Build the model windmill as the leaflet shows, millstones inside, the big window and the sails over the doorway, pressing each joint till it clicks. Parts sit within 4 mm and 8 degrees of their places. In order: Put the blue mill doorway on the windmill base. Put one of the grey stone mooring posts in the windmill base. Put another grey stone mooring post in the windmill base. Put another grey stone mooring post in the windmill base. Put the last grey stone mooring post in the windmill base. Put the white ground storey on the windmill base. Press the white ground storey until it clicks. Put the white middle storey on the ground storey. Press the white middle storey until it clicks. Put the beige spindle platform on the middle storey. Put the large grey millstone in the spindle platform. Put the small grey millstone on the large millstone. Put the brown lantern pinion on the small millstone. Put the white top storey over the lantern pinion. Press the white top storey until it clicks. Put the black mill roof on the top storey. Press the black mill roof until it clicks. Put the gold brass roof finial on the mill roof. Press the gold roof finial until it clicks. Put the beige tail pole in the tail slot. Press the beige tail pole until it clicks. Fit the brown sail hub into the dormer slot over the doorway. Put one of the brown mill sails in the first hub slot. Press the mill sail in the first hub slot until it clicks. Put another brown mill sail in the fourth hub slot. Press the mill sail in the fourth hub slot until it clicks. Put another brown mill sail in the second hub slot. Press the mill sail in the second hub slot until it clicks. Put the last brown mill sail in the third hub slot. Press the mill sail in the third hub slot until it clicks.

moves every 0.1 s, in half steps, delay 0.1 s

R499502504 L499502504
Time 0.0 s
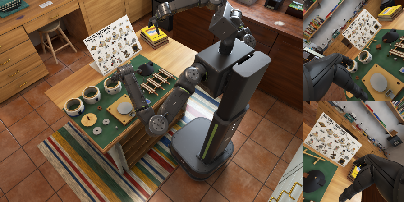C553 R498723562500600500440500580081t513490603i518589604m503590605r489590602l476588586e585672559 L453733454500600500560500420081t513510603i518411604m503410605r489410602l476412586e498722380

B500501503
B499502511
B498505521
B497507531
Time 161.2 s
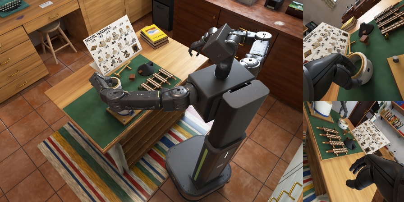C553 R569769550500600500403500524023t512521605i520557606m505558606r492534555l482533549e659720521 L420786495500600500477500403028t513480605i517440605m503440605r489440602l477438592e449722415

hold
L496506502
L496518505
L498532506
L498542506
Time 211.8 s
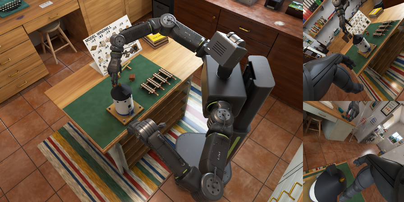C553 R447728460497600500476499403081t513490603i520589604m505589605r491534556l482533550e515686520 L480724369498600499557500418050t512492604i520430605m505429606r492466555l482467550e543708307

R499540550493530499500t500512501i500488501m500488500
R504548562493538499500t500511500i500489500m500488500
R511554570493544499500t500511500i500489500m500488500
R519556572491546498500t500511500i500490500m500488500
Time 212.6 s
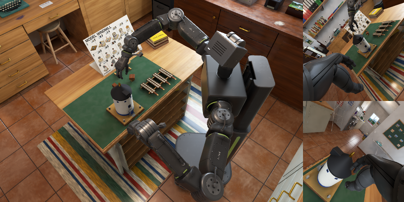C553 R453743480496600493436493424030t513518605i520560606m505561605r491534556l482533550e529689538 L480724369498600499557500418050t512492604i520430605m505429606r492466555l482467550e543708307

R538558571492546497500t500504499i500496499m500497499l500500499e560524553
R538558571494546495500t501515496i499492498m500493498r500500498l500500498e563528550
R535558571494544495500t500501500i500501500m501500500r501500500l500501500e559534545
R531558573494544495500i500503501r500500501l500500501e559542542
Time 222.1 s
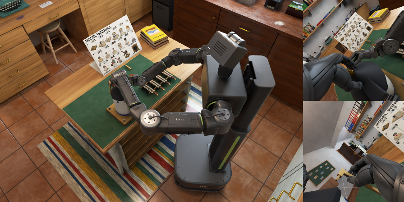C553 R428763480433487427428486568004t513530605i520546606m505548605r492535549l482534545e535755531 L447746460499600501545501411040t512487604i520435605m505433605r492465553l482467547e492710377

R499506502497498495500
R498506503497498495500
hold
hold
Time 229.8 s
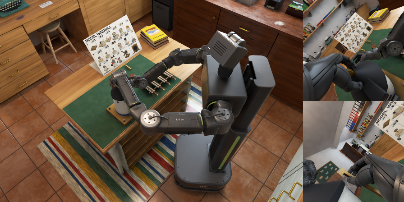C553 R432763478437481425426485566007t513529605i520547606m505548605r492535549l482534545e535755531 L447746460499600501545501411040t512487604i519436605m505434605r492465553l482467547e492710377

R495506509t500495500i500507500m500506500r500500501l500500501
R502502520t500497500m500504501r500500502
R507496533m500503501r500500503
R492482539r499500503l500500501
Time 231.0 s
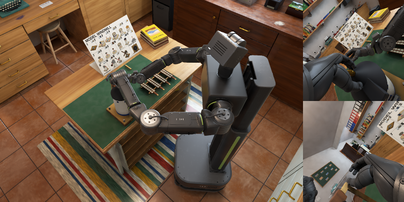C553 R428755481437481425426485566015t512527604i520555606m505554606r492534555l481534548e534753532 L447746461499600501545501411040t512488604i519436605m505434605r492465553l482467547e492710377

R509508489t501493502 Li500502500m500503500
Rt501489502 Lt501488499
Rt501485503 L493522502
Rt501482504
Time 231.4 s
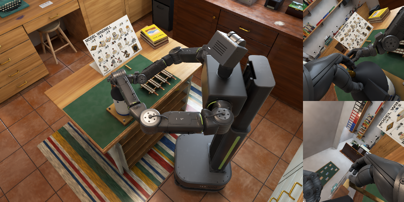C553 R430756480437481425426485566007t513535602i520555606m505554606r492534555l482533550e535753533 L447746461500600500545500411041t512490604i520437605m505436604r492465553l482467547e492710378

Rt501479504
Rt501477504
Rt501475504
R499506492t501473504
R503506490t501472503
R504506488t501470503
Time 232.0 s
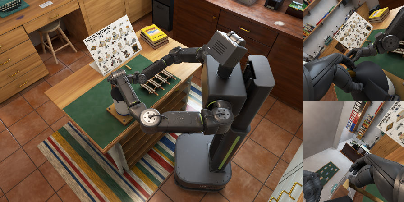C553 R430756480437481425426485566008t513534602i520555606m505554606r492534555l482533550e535753533 L446747461500600500545500411041t513491604i520438605m505436604r492465553l482467547e492710378

Rt501468503
Rt501465503
Rt501463503
hold
Rt501462502
R500506490t502462502
R494506495t502461502 L497520500
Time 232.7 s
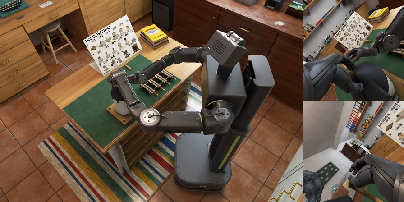C553 R430755480436481425426485566009t513533602i520555606m505554606r492534555l482533550e535753533 L446747461500600500545500411042t513491604i520438605m505436604r492465553l482467547e492710378

R486506502 L498518499
R479506507t502461501 L500518497
R479506507 L500516497
R485506503t501469499
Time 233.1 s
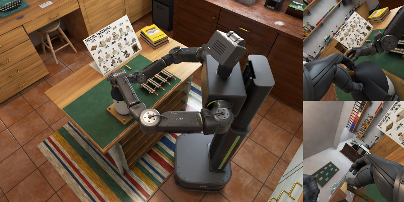C553 R428755482437481425426485566018t514524605i520555606m505554606r492534555l482533550e535753533 L447747461500600500545500411042t512490604i520437605m505435605r492465553l482467547e492710377

R491506498t500475498
Rt500479498
Rt499482498
R498506493t498484498
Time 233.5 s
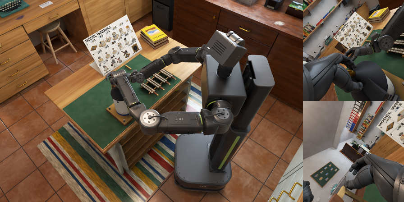C553 R427755483437481425426485566026t515516606i520555606m505554606r492534555l482533550e534752532 L447746460500600500545500411041t512488604i520436605m505434605r492465553l482467547e492710377

Rt498486499
Rt497487499
Rt497488500
Rt497489500
Rt497490500
Rt497492500
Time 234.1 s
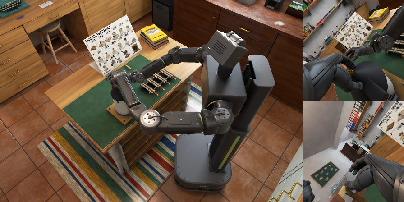C553 R427755482437481425426485566025t514517605i520555606m505554606r492534555l482533550e534752532 L447746460499600500545501411041t512488604i520435605m505433605r492465553l482467547e492710377

Rt496493501
R497508510t496494501e502494507
R503510535497500500500t496495501e509488517
R516512567498500496500t497489499i500507499m500508499 Lt501491500i500505500m500506499
R539518592502496494500t500489499i500513500m500513500
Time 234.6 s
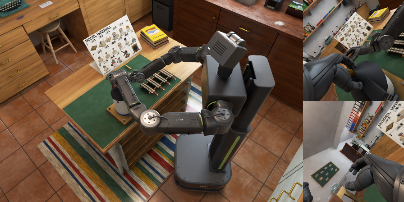C553 R427756485437481425426486566029t510514606i520555606m505555605r492534555l482533550e534751533 L447746460499600501545501411041t512487604i520435605m505432605r492465553l482467547e492710377

R559524603509492489500t502491499i500517500m500517500
R573532604518486487500t503495500i500513500m500514500
R575538598525482484500m500508500
R570542589532480485500t501500500
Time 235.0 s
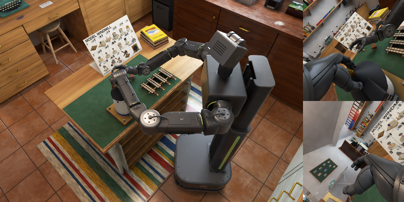C553 R438759501440490421422486561056t512504605i520573606m505573605r492534555l482533550e544746544 L447746460500600500545501411041t512488605i520435605m505433605r492465553l482467547e492710377

R559544577537480483500
R549544567539480483500
R537544560539480483500
R529542554539480483500
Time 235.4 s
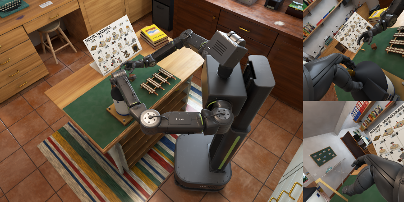C553 R449766513449512415414483548058t513504605i520574605m505574605r492534555l482533550e553735553 L447746460500600500545501411041t512488605i520435605m505433605r492465553l482467547e492710377

R521540547539480483500
R516538541542482482500
R510538536542482482500
R507538533541482484500
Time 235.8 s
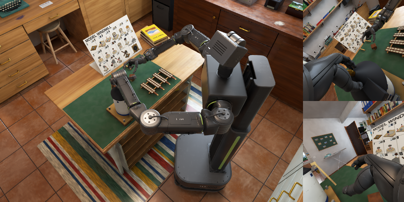C553 R454773520462537416408482534058t513504605i520574605m505574605r492534555l482533550e555728555 L447746460500600500545501411041t512488605i520435605m505433605r492465553l482467547e492710377

R503536528539482483500
R500534523539482483500
R498534519542484482500
R496534517542484482500
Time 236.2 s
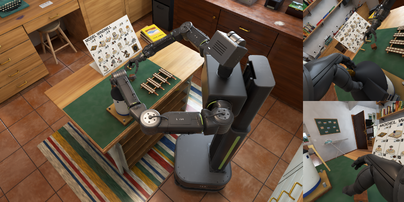C553 R456779525475560424403485520058t513504605i520574605m505574605r492534555l482533550e552723555 L447746460500600500545500411041t512488605i520435605m505433605r492465553l482467547e492710377

R494532513541484484500
R493532512541482484500
R493530509541482484500
R492530507541484484500
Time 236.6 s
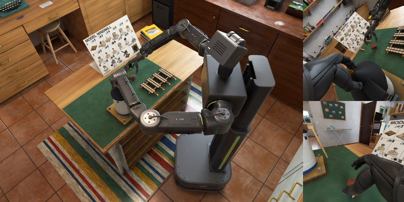C553 R456785527489578439401491507058t513504605i520574605m505574605r492534555l482533550e546717554 L447746460500600500545500411041t512488605i520435605m505433605r492465553l482467547e492710377

R492526504535486485500
R493522502528490487500
R495516503519492492500
R495510503511496496500
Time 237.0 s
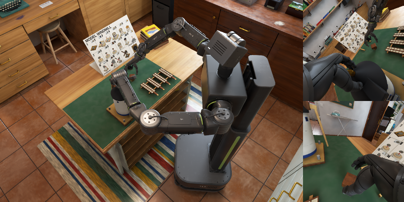C553 R456789528500589455400499498058t513504605i520574605m505574605r492534555l482533550e539711550 L447746460500600500545501411041t512488605i520435605m505433605r492465553l482467547e492710377

hold
hold
hold
hold
hold
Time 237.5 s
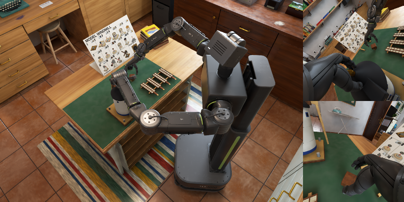C553 R456789528501591458400500497058t513504605i520574605m505574605r492534555l482533550e538709549 L447746460500600500545501411041t512488605i520435605m505433605r492465553l482467547e492710377

hold
R493522505
R491536505t500502500i500497500m500497500
R492546504t500505500i500495500m500495500
R495542503m500495500
R496532505t500504500i500495500m500495500
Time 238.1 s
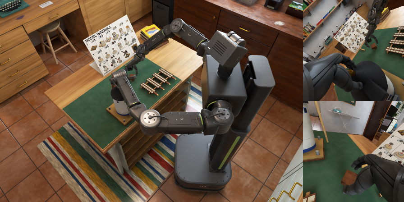C553 R456793528501591458400500497053t513506605i520572605m505572605r492534555l482533550e537712549 L447746460500600500545501411041t512488605i520435605m505433605r492465553l482467547e492710377

Rt500504500i500495500m500495500
Rt500504500i500495500m500495500
Rt500504500i500495500m500495500
Rt500504500i500495500m500495500
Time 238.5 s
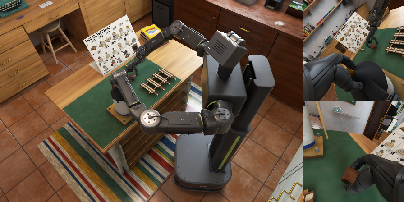C553 R456796528501591458400500497042t513511605i520566605m505566605r492534555l482533550e536715548 L447746460500600500545500411041t512488605i520435605m505433605r492465553l482467547e492710377

Rt500504500i500495500m500495500 Lt502491499i499505499
Ri499498499m500498499
Rt501516497i499493498m500493497r500500498l500501499
Rt502527493i498488497m500488496l500500498
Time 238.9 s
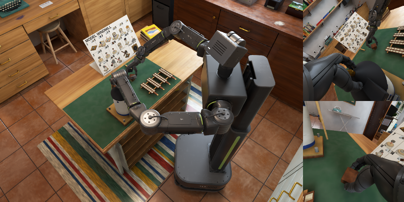C553 R456796528501591458400500497037t513512605i520562605m505562606r492534555l482533550e536715548 L447746460500600500545501411041t512488604i519435605m505433605r492465553l482467547e492710377

Rt503530491i498486497m500486496r500500497
Rt503530491i498484496m499484495l501500498
Rt503528491i499483496r500500498l501501498
R498490503r500500498
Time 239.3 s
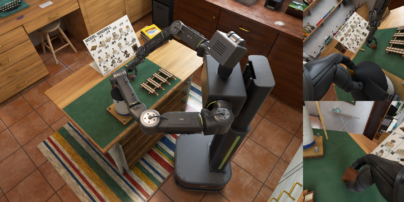C553 R456796528501591458400500497033t512516604i520562605m505562605r492534552l482533548e536715548 L447746460500600500545501411041t512488604i519435605m505433605r492465553l482467547e492710377

R496466502r500500498l500500498
R498450503500496503500
R498454503500490513500r500500498l500500498
R499466502500482523500e544506528
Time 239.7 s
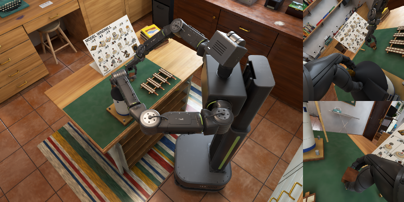C553 R456791528501591458400499497033t512516604i521561605m505562605r492534550l482533545e537711549 L447746460500600500545501411041t512488604i519435605m505433605r492465553l482467547e492710377

R500478500501478531500e553530530 Le498506483
R503486500501476537500t504529491r500501499l500501499
R504488501502476540500
R507490498500476541500
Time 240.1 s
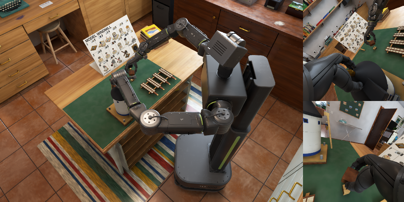C553 R456785527491590458403483485033t512515604i521561605m505561605r492534549l482534544e545715553 L447746460500600500545501411041t512488604i519435605m505433605r492465553l482467547e492711377

R508490496499478540500r499501499l500501499
R509490495498480542500
R511488493498480542500
R513488490496480543500
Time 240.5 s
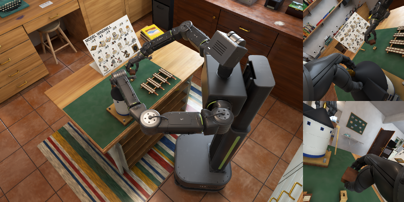C553 R457782526475587457412461472033t513515604i521561605m504561605r491535548l482535543e552722556 L447746460500600500545501411041t512488604i519435605m505433605r492465553l482467547e492711377

R516488487496482543500
R517490482495484545500
R517488478495486545500
R520488475493486543500
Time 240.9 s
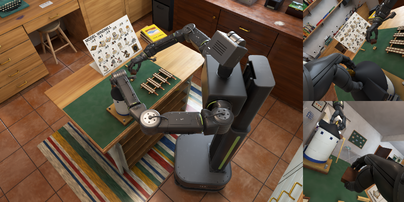C553 R460779523459577452429440464033t514515604i521561605m504561605r491535547l482535543e557728556 L447746460500600500545501411041t512488604i519435605m505433605r492465553l482467547e492711377

R522488469493486543500t501529491r500501499
R524488463492488545500
R524486457489490545500
R526484449489492545500
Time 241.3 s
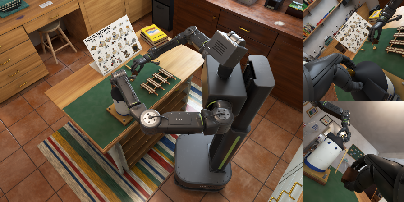C553 R464776518444563446451423461033t513515604i521561605m504561605r491536547l482535543e561732556 L447746460500600500545501411041t512488604i519435605m505433605r492465553l482467547e492711377

R526484442489494545500
R529482428489498545500
R529480416489500545500
R530478401491506544500e506532489
